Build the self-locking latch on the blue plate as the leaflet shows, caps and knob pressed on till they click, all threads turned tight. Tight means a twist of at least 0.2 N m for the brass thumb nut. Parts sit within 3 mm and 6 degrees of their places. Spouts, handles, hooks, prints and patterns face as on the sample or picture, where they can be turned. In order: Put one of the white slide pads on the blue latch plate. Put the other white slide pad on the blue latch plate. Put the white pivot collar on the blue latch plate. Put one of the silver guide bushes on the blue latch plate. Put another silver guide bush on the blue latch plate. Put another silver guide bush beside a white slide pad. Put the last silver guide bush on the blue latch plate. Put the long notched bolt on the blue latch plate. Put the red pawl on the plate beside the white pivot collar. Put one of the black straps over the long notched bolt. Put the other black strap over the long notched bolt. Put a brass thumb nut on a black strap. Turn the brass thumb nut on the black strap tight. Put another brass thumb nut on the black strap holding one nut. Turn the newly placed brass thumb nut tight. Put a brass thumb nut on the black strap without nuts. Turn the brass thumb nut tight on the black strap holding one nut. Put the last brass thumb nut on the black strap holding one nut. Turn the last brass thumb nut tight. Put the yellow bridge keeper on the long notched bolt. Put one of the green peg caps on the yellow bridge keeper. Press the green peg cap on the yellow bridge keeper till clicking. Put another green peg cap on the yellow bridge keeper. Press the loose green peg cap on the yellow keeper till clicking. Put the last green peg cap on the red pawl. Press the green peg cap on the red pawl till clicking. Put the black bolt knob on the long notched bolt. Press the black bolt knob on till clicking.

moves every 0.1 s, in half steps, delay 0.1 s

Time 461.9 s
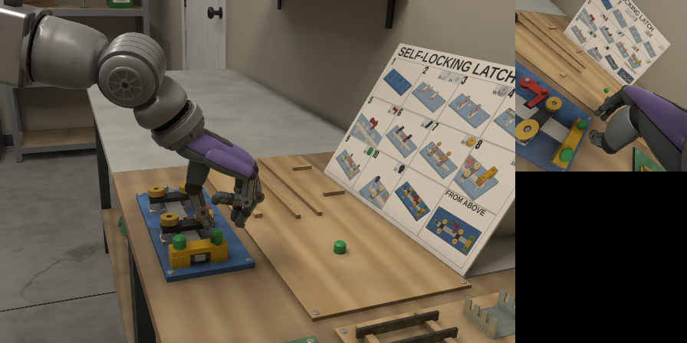C520 R492577410499600500594501535025t515527622i524567623m507568623r492532578l482532570e439521394

R618498527
R615500527
R605506526
R590512522
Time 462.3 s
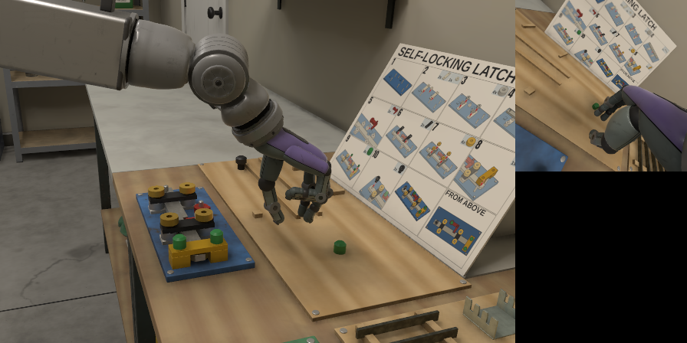C520 R515578415499600500594501535025t515527622i524567623m507568623r492532578l482532570e463522399

R558516514
R531516508
R510510501
hold
